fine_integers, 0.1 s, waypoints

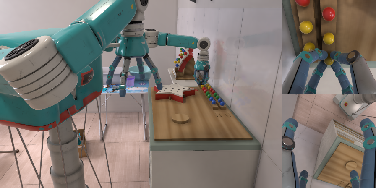R 394 -145 247, 0 0 -100, 1 100 0, 126, tips 0 -73 123, 72 0 123, 0 72 123, -72 0 123. L 527 557 42, 0 0 -100, -45 -89 0, 12, tips 0 12 122, 13 0 123, 0 -13 123, -13 0 123. Base. Camera 603 -686 436, -31 88 -36, 95 32 -2
39413,-14462,24676,-129,-31397,2,12610,0,-7255,12322,7237,0,12328,0,7237,12328,-7237,0,12328,52733,55679,4199,30538,-7307,21,1237,0,1238,12246,1266,0,12267,0,-1339,12271,-1315,0,12258,0,0,0

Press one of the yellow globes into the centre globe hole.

39343,-14412,24691,3,-31404,-6,12610,0,-7253,12323,7235,0,12329,0,7235,12329,-7235,0,12329,52477,55247,6756,30579,-7249,-137,0,0,-53,11513,-591,0,11148,0,544,11132,579,0,11133,64,4,-7
